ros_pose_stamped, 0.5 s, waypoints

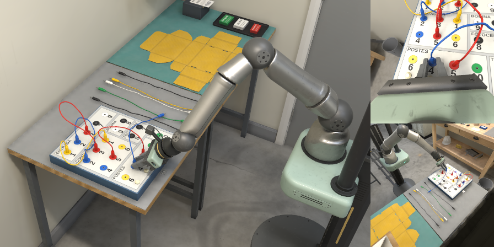R 606 383 63, 70 16 -69, 22 -98 0, 21. Camera 0 1363 1284, 30 -68 -67, -89 -45 6
pose: {position: {x: 0.6055, y: 0.3835, z: 0.0629}, orientation: {x: -0.915, y: -0.103, z: -0.389, w: 0.043}}
gripper: {position: 0.0205}

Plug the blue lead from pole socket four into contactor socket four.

pose: {position: {x: 0.5889, y: 0.3792, z: 0.0805}, orientation: {x: -0.915, y: -0.105, z: -0.386, w: 0.043}}
